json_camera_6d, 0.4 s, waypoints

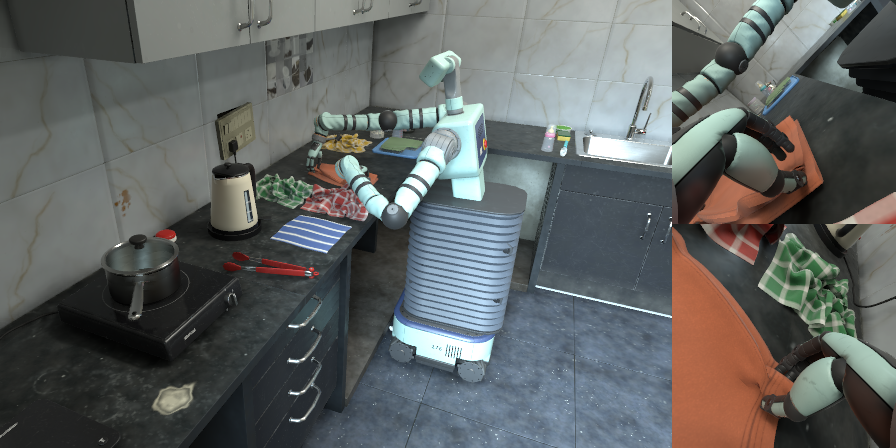R -89 -245 2155, 5 81 59, -60 50 -63, 24, tips 13 21 105, 18 58 106, 3 58 105. L 115 -162 1994, 16 66 73, -34 73 -59, 24, tips 13 -21 105, 18 -58 105, 4 -58 105. Base. Camera 1597, 2 -89 -45
{"right": {"position": [-0.089, -0.245, 2.155], "rotation": [0.798, 0.318, -0.511, -0.600, 0.497, -0.627], "gripper": 0.024, "thumb": [0.013, 0.021, 0.105], "index": [0.018, 0.058, 0.106], "middle": [0.003, 0.058, 0.105]}, "left": {"position": [0.115, -0.162, 1.994], "rotation": [0.927, 0.154, -0.343, -0.340, 0.733, -0.589], "gripper": 0.024, "thumb": [0.013, -0.021, 0.105], "index": [0.018, -0.058, 0.105], "middle": [0.004, -0.058, 0.105]}, "base": [0.000, 0.000, 0.000]}

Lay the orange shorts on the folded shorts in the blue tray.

{"right": {"position": [-0.091, -0.252, 2.137], "rotation": [0.755, 0.319, -0.572, -0.655, 0.388, -0.648], "gripper": 0.029, "thumb": [0.012, 0.017, 0.105], "index": [0.018, 0.061, 0.106], "middle": [0.003, 0.062, 0.105]}, "left": {"position": [0.104, -0.164, 1.966], "rotation": [0.932, 0.158, -0.327, -0.345, 0.669, -0.659], "gripper": 0.029, "thumb": [0.012, -0.017, 0.105], "index": [0.018, -0.061, 0.106], "middle": [0.004, -0.062, 0.105]}, "base": [0.000, 0.000, 0.000]}
